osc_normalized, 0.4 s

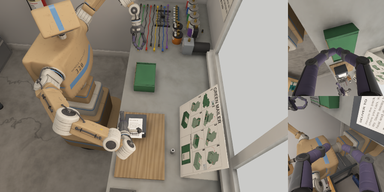R 419 -326 165, -30 84 -46, 2 -47 -88, 24, tips 0 -20 146, 0 20 146. L 429 190 161, 22 -41 -88, 97 -1 24, 0, tips 0 7 145, 0 -6 146. Base. Camera 595 -779 1101, -7 54 -84, 99 16 2

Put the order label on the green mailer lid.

[0.000, -0.015, -0.004, 0.006, 0.001, 0.000, 0.61, 0.000, 0.000, 0.000, 0.000, 0.000, 0.000, -0.001, -0.014, 0.003, 0.006, 0.001, 0.000, 1.00, 0.000, 0.000, 0.000, 0.000, 0.000, 0.000, 0.244, -0.622, 0.076]
